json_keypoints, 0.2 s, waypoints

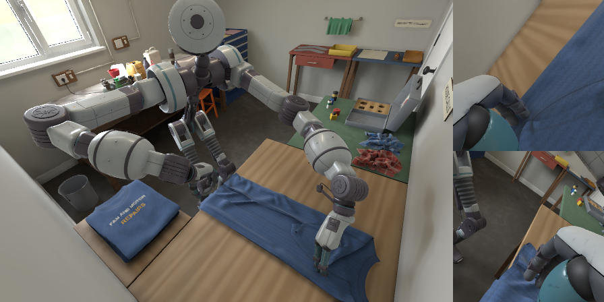R 531 -305 131, 0 1 -100, -28 96 1, 54, tips 21 21 154, 29 96 155, 6 96 154. L 993 -107 25, 27 1 -96, -13 99 -3, 105, tips 21 6 153, 30 -119 155, 6 -119 155. Base. Camera 1077 -549 797, -64 44 -63, 61 78 -8
{"right": {"points": [531.0, -306.4, 251.0, 541.9, -340.7, 130.6, 520.8, -269.6, 131.3], "thumb": [21.4, 21.0, 153.5], "index": [29.4, 95.6, 154.9], "middle": [5.9, 95.5, 154.2]}, "left": {"points": [959.9, -108.0, 140.1, 984.3, -45.7, 22.7, 1000.9, -169.0, 26.6], "thumb": [20.9, 5.8, 153.1], "index": [29.7, -119.3, 154.9], "middle": [5.6, -118.9, 154.7]}, "base": [0.0, 0.0, 0.000]}

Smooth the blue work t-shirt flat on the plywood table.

{"right": {"points": [531.7, -305.9, 250.7, 542.4, -340.2, 130.4, 521.4, -269.5, 130.9], "thumb": [21.6, 20.8, 153.6], "index": [29.4, 95.5, 154.9], "middle": [5.8, 95.7, 154.3]}, "left": {"points": [960.0, -107.6, 139.6, 984.5, -46.1, 22.0, 1001.0, -168.4, 26.3], "thumb": [20.9, 4.8, 153.1], "index": [29.7, -119.1, 154.9], "middle": [5.6, -118.7, 154.7]}, "base": [0.0, -0.1, 0.000]}
